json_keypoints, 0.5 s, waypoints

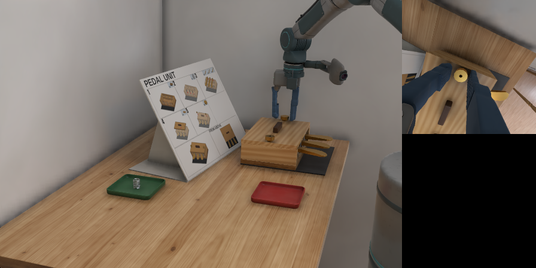R 531 488 96, 0 0 -100, 16 -99 0, 36. Base. Camera -1160 123 561, 89 35 -30, 38 -93 2
{"arm": {"points": [530.9, 487.4, 216.4, 526.4, 515.7, 96.6, 535.4, 460.0, 96.3]}, "base": [0.0, 0.0, 0.000]}

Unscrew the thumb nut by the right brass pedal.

{"arm": {"points": [513.0, 495.2, 216.3, 536.9, 510.8, 96.3, 490.0, 479.6, 96.2]}}
